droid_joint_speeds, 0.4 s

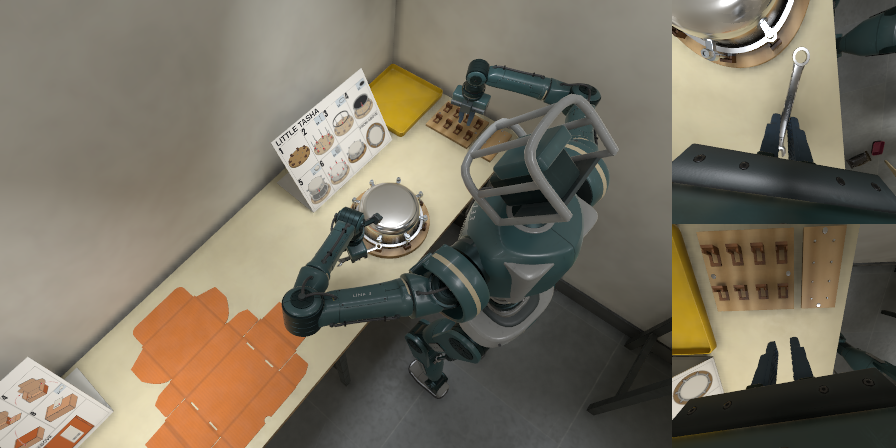R joints 65 63 -63 98 79 -95 102, 459 -356 162, 0 0 -100, -94 -35 0, 18. L joints 108 63 -123 130 86 -72 -45, 339 248 143, -1 -1 -100, -94 33 0, 12. Torso joints 472. Base. Camera -118 596 1381, 40 -27 -88, -64 -76 -6

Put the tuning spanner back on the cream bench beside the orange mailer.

[-0.01, 0.00, 0.00, 0.00, 0.00, 0.01, 0.00, 0.83, -0.02, 0.16, 0.03, -0.50, 0.12, -0.04, 1.33, 1.00, 0.004, 0.000, 0.000, 0.000]
